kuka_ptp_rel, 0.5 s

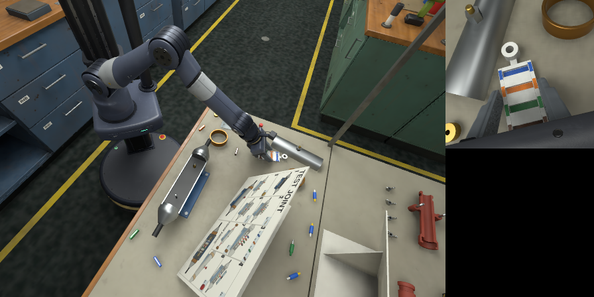R joints -51 61 66 31 15 140, 472 566 19, 29 58 -76, 89 -45 0, 48. Torso joints 455. Base. Camera 849 149 785, -50 26 -83, 35 93 8

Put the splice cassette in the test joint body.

PTP_REL {A1 0.06, A2 -3.32, A3 -0.08, A4 -5.31, A5 3.01, A6 5.51}
GRIP(44.8)
